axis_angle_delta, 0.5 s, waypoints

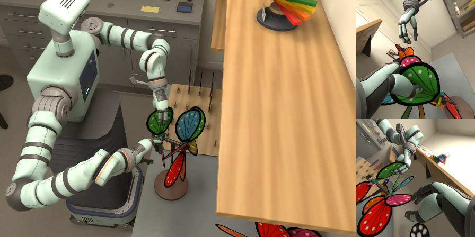R 412 -391 1249, 41 25 -88, 48 76 44, 26, tips 13 20 104, 20 59 106, 5 58 105. L 405 -206 1204, 2 -9 -100, -48 87 -9, 0, tips 14 -35 103, 20 -44 105, 5 -42 105. Base. Camera 507 -881 1994, -4 66 -75, 99 10 3

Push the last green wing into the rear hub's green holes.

right position: 0.4 -0.2 -0.2; rotation: 0.28 0.96 -0.01 0.2; gripper: 2.6; thumb: 0.0 0.0 0.0; index: 0.0 0.0 0.0; middle: 0.0 0.0 0.0
left position: 0.8 0.6 0.1; rotation: -0.90 0.44 -0.02 3.9; thumb: 0.9 -4.5 -4.2; index: -0.8 2.7 -1.8; middle: -0.3 2.6 -2.1
base: 0.0 0.0 0.0
